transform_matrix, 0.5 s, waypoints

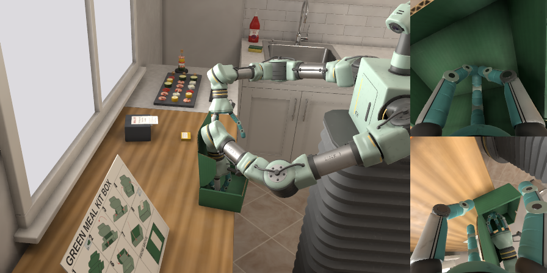R 538 -217 994, -13 38 -92, -48 78 39, 91, tips 0 -18 146, 71 40 147, -60 12 151. L 535 19 897, -12 -5 -99, 1 100 -5, 1, tips 0 7 145, 7 -4 147, -7 -8 145. Base. Camera 535 1204 1765, 4 -88 -48, -100 -8 5
right matrix: -0.866 -0.483 -0.128 0.538 -0.493 0.783 0.380 -0.217 -0.083 0.392 -0.916 0.994; gripper: 0.091; thumb: 0.000 -0.018 0.146; index: 0.071 0.040 0.147; middle: -0.060 0.012 0.151
left matrix: -0.993 0.005 -0.117 0.535 0.012 0.999 -0.053 0.019 0.117 -0.054 -0.992 0.897; gripper: 0.001; thumb: 0.000 0.007 0.145; index: 0.007 -0.004 0.147; middle: -0.007 -0.008 0.145
base: 0.000 0.000 0.000

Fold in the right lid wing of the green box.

right matrix: -0.919 -0.392 -0.037 0.475 -0.385 0.876 0.291 -0.177 -0.082 0.282 -0.956 0.997; gripper: 0.092; index: 0.072 0.040 0.147; middle: -0.059 0.012 0.151
left matrix: -0.990 0.002 -0.139 0.528 0.009 0.999 -0.050 0.020 0.138 -0.050 -0.989 0.878; gripper: 0.012; thumb: 0.000 0.017 0.150; index: 0.009 0.001 0.147; middle: -0.012 -0.011 0.148
